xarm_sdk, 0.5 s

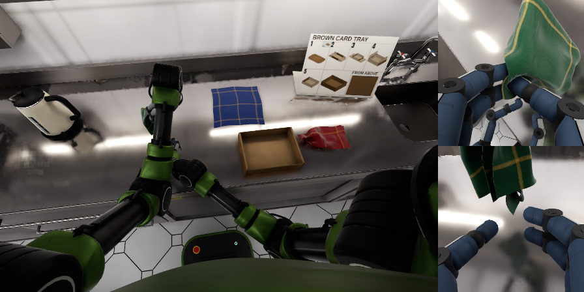R 527 149 135, 88 17 -44, 19 -98 0, 26, tips 0 -22 146, 12 21 147, -12 21 146. L 598 167 231, 1 65 -76, 45 -68 -57, 0, tips 0 5 142, 12 -6 145, -12 -5 146. Base. Camera 99 -9 847, 48 -7 -88, -15 -99 0
right.set_servo_cartesian([526.7, 149.4, 135.1, 179.5, -64.0, 11.7])
right.set_gripper_position(173)
right.move_thumb(0.0, -22.0, 145.6)
right.move_index(11.5, 20.9, 146.7)
right.move_middle(-11.5, 20.5, 146.3)
left.set_servo_cartesian([598.2, 167.0, 231.5, -143.0, -17.5, 20.7])
left.set_gripper_position(0)
left.move_thumb(0.0, 4.5, 142.1)
left.move_index(11.5, -6.2, 144.7)
left.move_middle(-11.5, -4.7, 146.3)
base.move(0.0, 0.0, 0.0)

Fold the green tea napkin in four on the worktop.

right.set_servo_cartesian([525.8, 149.7, 135.6, 179.2, -64.3, 11.3])
right.move_thumb(0.0, -22.3, 145.6)
right.move_index(11.5, 21.3, 146.2)
right.move_middle(-11.5, 19.7, 145.9)
left.set_servo_cartesian([594.5, 173.5, 231.8, -143.0, -18.0, 35.6])
left.move_thumb(0.0, -17.8, 127.9)
left.move_index(11.5, 12.1, 134.7)
left.move_middle(-11.5, 18.0, 133.6)
base.move(-0.1, 0.0, 0.0)
